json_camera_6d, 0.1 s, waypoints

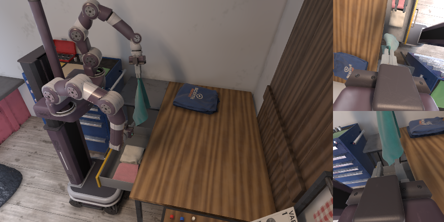R -227 79 1319, 17 -42 89, 98 16 -12, 35. L -175 -222 1331, 4 94 35, -98 -3 20, 3. Base. Camera 1865, 3 -77 -64
{"right": {"position": [-0.227, 0.079, 1.319], "rotation": [0.093, -0.894, -0.437, 0.980, 0.159, -0.116], "gripper": 0.035}, "left": {"position": [-0.175, -0.222, 1.331], "rotation": [-0.198, 0.352, -0.915, -0.979, -0.034, 0.199], "gripper": 0.003}, "base": [0.000, 0.000, 0.000]}

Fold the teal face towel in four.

{"right": {"position": [-0.227, 0.079, 1.320], "rotation": [0.083, -0.896, -0.437, 0.982, 0.149, -0.119], "gripper": 0.035}, "left": {"position": [-0.174, -0.221, 1.330], "rotation": [-0.209, 0.350, -0.913, -0.977, -0.037, 0.209], "gripper": 0.002}, "base": [0.000, -0.001, 0.000]}
